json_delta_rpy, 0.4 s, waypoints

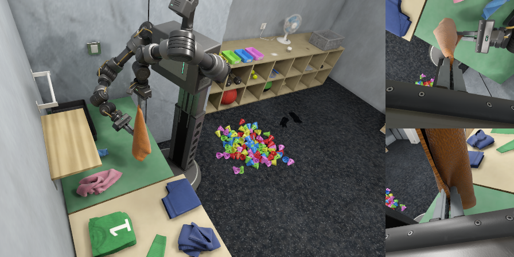R 418 4 996, -19 89 -42, 98 21 0, 5. L 399 40 1226, 1 0 -100, -4 -100 0, 3. Base. Camera 1062 803 2058, -61 -39 -69, -64 75 15

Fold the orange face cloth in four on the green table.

{"right": {"position": {"x": 5.6, "y": -0.4, "z": 0.0}, "rotation": {"roll": 0.1, "pitch": 0.3, "yaw": -0.1}, "grip": 0.15}, "left": {"position": {"x": -0.1, "y": 0.6, "z": 0.4}, "rotation": {"roll": 0.0, "pitch": 0.0, "yaw": 0.3}, "grip": 0.00}, "base": {"forward": 0.0, "left": 0.0, "turn_left": 0.1}}
